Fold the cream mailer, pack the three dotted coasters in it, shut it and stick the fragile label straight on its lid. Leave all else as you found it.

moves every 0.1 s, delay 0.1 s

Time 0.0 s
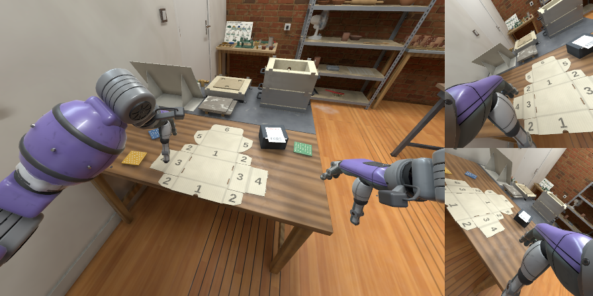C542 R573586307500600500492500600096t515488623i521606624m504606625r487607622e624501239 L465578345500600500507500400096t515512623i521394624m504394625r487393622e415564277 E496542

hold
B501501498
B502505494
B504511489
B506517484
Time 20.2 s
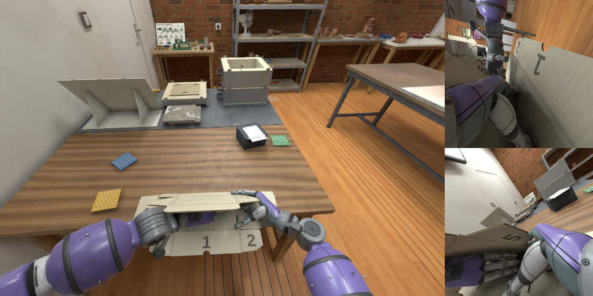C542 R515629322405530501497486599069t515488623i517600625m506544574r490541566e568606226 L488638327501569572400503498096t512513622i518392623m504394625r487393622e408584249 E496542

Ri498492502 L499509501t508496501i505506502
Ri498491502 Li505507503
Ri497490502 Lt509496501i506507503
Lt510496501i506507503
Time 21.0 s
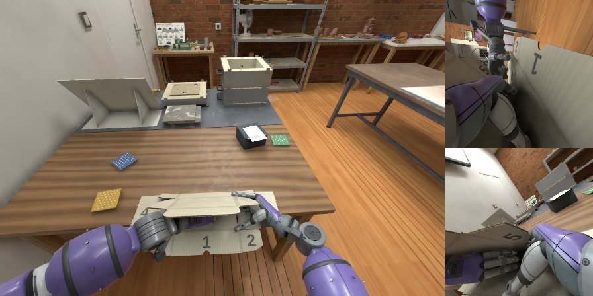C542 R515629322405530501496485599069t515488623i516600626m506544574r490541566e568606227 L489637327502568574400504499096t512512622i520394624m504394625r487393622e408584249 E496542

R500487519485499499500t500514501i499501500 L498510501496499502500
R501486522483500499500t500513500 L497509501490499502500
R501489521483500499500t500512500 L497509501487499502500t511496501i506507502
R501491521483500499500t500504500 L498509501486499502500
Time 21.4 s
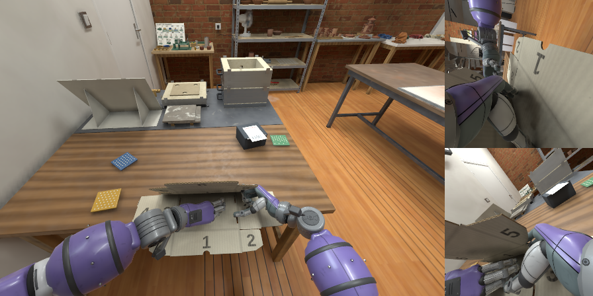C542 R515623329405530494495507600053t515504624i515601625m506544574r490541566e575603237 L488637328501573568400503498096t514512622i521394624m504394625r487393622e407580254 E496542

R503492520483501499500t500509500i500488502m500500499r500500499 L498509501486499501500t511497501
R506492519484501499500t501522499i501472503m500500497r500500497 L498509501486499501500i506509503
R514491516487500499500t502536493i502458499m500500497 L498509500486499502500
R522489513491500499500t502532493i502462497m500500497r500500497 L497509500485499502500t511497501
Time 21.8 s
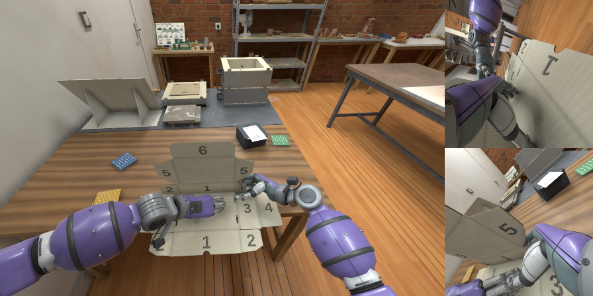C542 R517620337405529487496530595029t516521624i516586628m506543572r490541564e579599248 L489637328501584554400503498096t515512622i522393624m504394625r487393622e407574263 E496542

R530489509t502526490i502468491m500500497r500500497 L497509500485499501500t511497500
R534488506499500500500t498482505i498508498m500500502r500500503 L497509499486499501500i503509502
R531490496507497496500t499469505i497521498m500500502 L497509498486500502500
R520496481518494491500i498526501 L498509499486500502500t508497501i501509503
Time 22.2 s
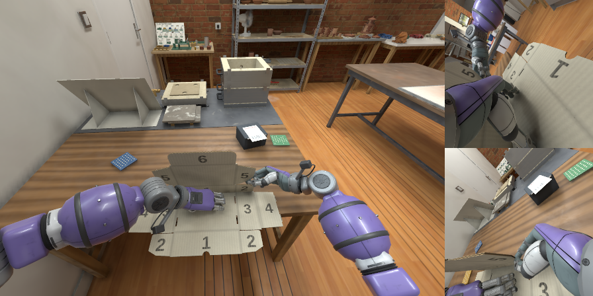C542 R530615340406530485496535594001t516536621i516562624m506543571r490540563e587596249 L488637329501593537400502497096t517512622i524393624m504394625r487393622e410569269 E496542

R511501472524492488500t500485501i500512501m500500502 L497509499486499501500t504496501i501510503
R510501469526491486500m500500503 L497509499486499501500t501496501
R507502469526491485500m500500502 L497508499486500501500t499496500i501509502
R501504467525492484500t500501500 L497508500486500501500t497496500i500509502
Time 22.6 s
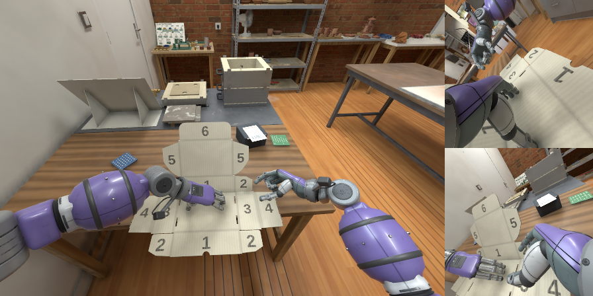C542 R536615328415552489488501599034t515513624i515580625m506543574r490541566e592596234 L488637329501598518400502496096t518511622i523395624m504394625r487393622e414568274 E496542

R491506465523494481500 L498508500487500502500t501497501
R481508462522497478500 L498508500487500503500t497497501i499509503
R474510461520499478500e485504454 L499508499490500503500t503498501i499509503
R469511460519500477500e470507450 Lt502499500i498507501
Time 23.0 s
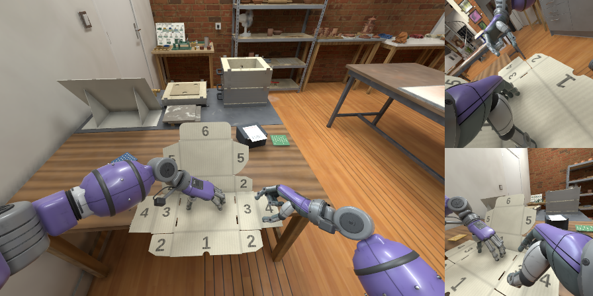C542 R532619313436577506477473593033t515514624i515580625m506543574r490541566e590596215 L488637329502600499400502496096t516509623i523401626m503393624r487393622e419568277 E496542

R467511461519500476500e459505447 L498509498498500503500t503499500i498504500m502501502
R467512461519501475500 Li498501499
R471517467517501478500e456494451 Lt498501501i499497499
R474525475514501482500e467492464 Lt496503501i499494498m502501502
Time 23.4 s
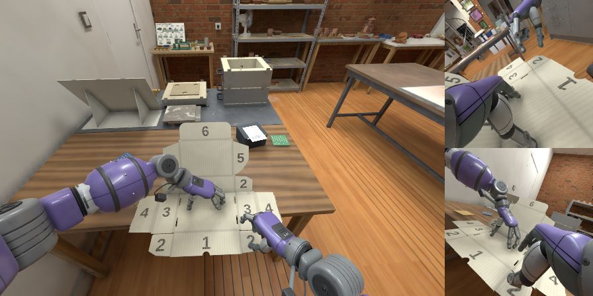C542 R519625297466589531465458584033t515514624i515580625m506543574r490541566e571596192 L489637329502600497400502496094t518508623i521406627m503394625r487393622e420568278 E496542

R481530487509500489500e477496483 Lt493503500i499492498
R488532499503500495500e487502499 Lt498503499i499490497
R494526504e495504506 Lt500503499i499490496m503502501
Re499502505 L499510497i500494498
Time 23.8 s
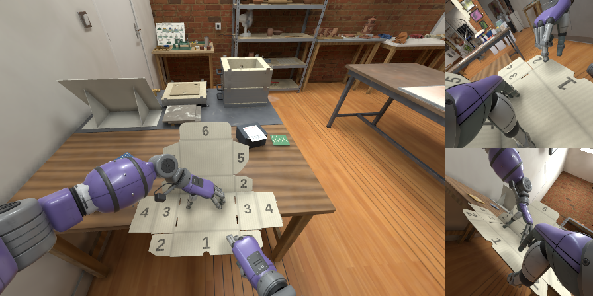C542 R512637293479589541459454579033t515514624i515580625m506543574r490541566e564596189 L488636329502600498400502495096t514512623i520398626m504393625r487393622e420568277 E496542

R500503501 Li501496499
Lt501501500
hold
Lt501500500
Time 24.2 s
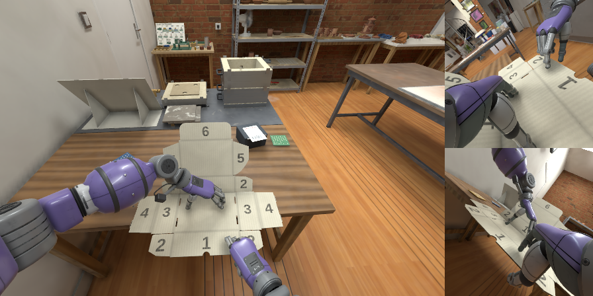C542 R511639293479589540459455579033t515514624i515580625m506543574r490541566e564596189 L488637329502600498400502495096t516513623i521394624m505393625r487393622e420568277 E496542

hold
R501500501 Lt500499500m501503502
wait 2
Lt500499500
hold
Lt500499500
R500500506
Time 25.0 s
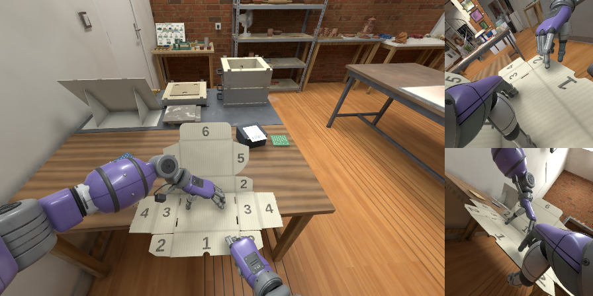C542 R512639293479589540459455579033t515514624i515580625m506543574r490541566e564596189 L488637329502600498400502495096t515512622i521394624m504393625r487393622e420568277 E496542

R500500512 Lm500504502
R500500517
R499499518
R499492515
